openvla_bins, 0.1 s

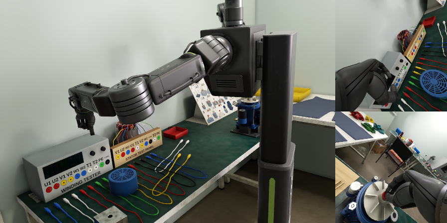R 468 -103 1559, 8 95 30, 73 15 -67, 0, tips 13 34 102, 19 46 103, 5 48 104, -8 34 55, -18 33 50. L -284 85 1027, 8 95 30, 35 25 -90, 10, tips 14 -23 90, 15 -56 92, 6 -36 63, -9 -34 55, -18 -33 50. Base. Camera 627, -8 -95 -29

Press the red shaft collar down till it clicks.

128 128 128 128 128 128 123 128 121 128 128 133 129 129 131 129 128 128 128 128 128 128 128 128 128 128 128 128 33 128 128 128 128 128 128 128 128 128 128 128 128 128 128 128 128 128 128
